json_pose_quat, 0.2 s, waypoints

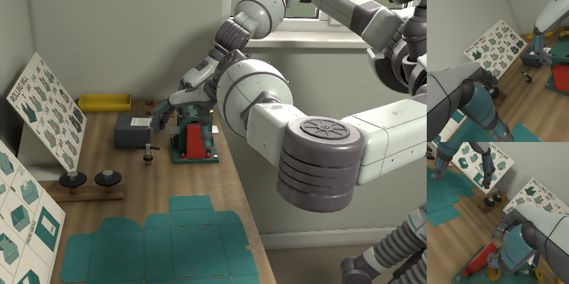R 674 -131 174, 3 3 -100, 83 55 4, 42, tips 26 28 153, 34 90 154, 9 90 154. L 679 82 201, 13 -4 -99, -96 25 -13, 119, tips 21 13 152, 34 -129 154, 9 -130 155. Base. Camera 504 1159 758, 8 -88 -47, -99 -11 5
{"right": {"position": [0.674, -0.131, 0.174], "rotation": [0.005, 0.472, 0.881, 0.018], "gripper": 0.042, "thumb": [0.026, 0.028, 0.153], "index": [0.034, 0.090, 0.154], "middle": [0.009, 0.090, 0.154]}, "left": {"position": [0.679, 0.082, 0.201], "rotation": [0.040, -0.608, 0.791, -0.054], "gripper": 0.119, "thumb": [0.021, 0.013, 0.152], "index": [0.034, -0.129, 0.154], "middle": [0.009, -0.130, 0.155]}, "base": [0.000, 0.000, 0.000]}

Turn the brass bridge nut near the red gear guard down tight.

{"right": {"position": [0.684, -0.148, 0.173], "rotation": [0.006, 0.471, 0.882, 0.018], "gripper": 0.043, "thumb": [0.021, 0.026, 0.153]}, "left": {"position": [0.679, 0.081, 0.200], "thumb": [0.021, 0.012, 0.153], "index": [0.033, -0.130, 0.154]}}
